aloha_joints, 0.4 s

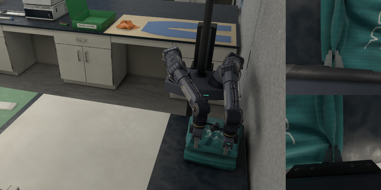R joints -16 85 23 29 -47 72 -54, 670 47 91, 13 0 -99, 99 -2 13, 5. L joints -11 78 -42 34 22 75 -98, 677 200 92, -4 0 -100, -100 3 4, 7. Torso joints 572. Base. Camera 1856 63 1128, -82 -22 -53, -26 97 0
[-0.192, 1.364, -0.738, 0.592, 0.378, 1.314, -1.708, 0.06, -0.287, 1.490, 0.395, 0.509, -0.822, 1.257, -0.941, 0.05, 0.572, 0.000, 0.000, 0.000]

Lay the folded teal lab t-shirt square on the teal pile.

[-0.173, 1.385, -0.730, 0.557, 0.383, 1.297, -1.705, 0.04, -0.288, 1.508, 0.386, 0.489, -0.831, 1.224, -0.945, 0.04, 0.572, 0.000, 0.000, 0.000]
